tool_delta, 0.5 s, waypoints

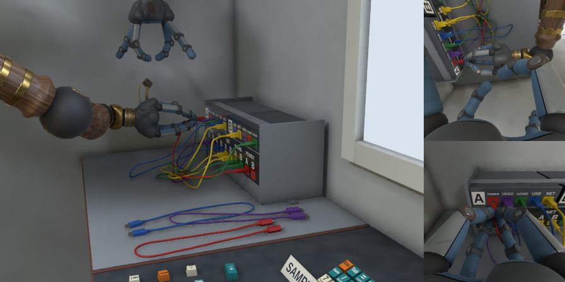R -73 261 1393, 96 11 26, 11 70 -71, 1, tips 0 -12 179, 11 1 178, 0 9 180, -9 1 179. L -173 70 1329, 0 100 0, -60 0 -80, 24, tips 0 22 162, 146 0 157, 0 -21 163, -145 0 158. Base. Camera 1209, -1 23 97, 100 3 0

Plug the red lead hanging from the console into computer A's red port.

R501498515499499500499t500507496i489499494m500486492r512499493 L500500500t500500500i500500500m500500500r500500500 B500500500
